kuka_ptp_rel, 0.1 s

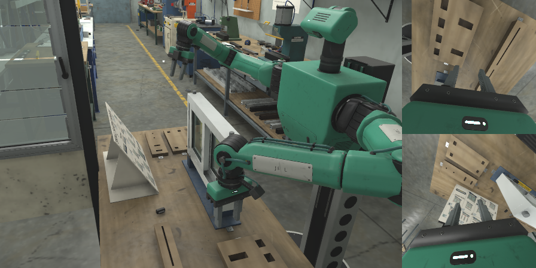R joints 91 78 -62 110 93 -106 -9, 507 -467 1188, 24 0 -97, -63 76 -15, 42. L joints 108 57 -111 110 97 -82 -29, 548 309 1003, -1 0 -100, 98 19 -1, 48. Torso joints 645. Base. Camera 822 907 1577, -27 -86 -44, -96 29 2

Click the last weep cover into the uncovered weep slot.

R: PTP_REL {A1 0.01, A2 0.08, A3 0.02, A4 0.06, A5 0.04, A6 0.01, A7 -0.01}
L: PTP_REL {A1 0.04, A2 0.03, A3 0.01, A4 0.09, A5 -0.01, A6 -0.02, A7 0.07}
SET_base({forward 7.2, left 5.2, turn_left -0.02})
